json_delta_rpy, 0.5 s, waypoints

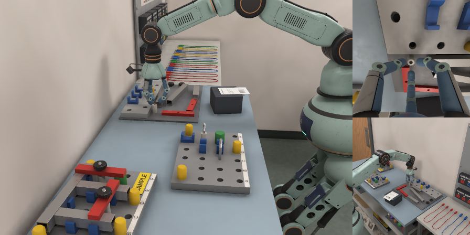R 648 49 912, 0 -1 -100, -50 -87 1, 27, tips 0 -21 147, 19 10 147, -19 11 147. Base. Camera 425 1221 1370, 11 -91 -41, -99 -12 0

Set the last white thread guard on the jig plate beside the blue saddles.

{"arm": {"position": {"x": 0.7, "y": 0.1, "z": -19.0}, "thumb": {"thumb_x": 0.0, "thumb_y": 0.4, "thumb_z": 0.3}, "index": {"index_x": 0.0, "index_y": -0.1, "index_z": 0.1}, "middle": {"middle_x": 0.6, "middle_y": -0.2, "middle_z": 0.3}}, "base": {"forward": 0.0, "left": -0.1, "turn_left": 0.0}}
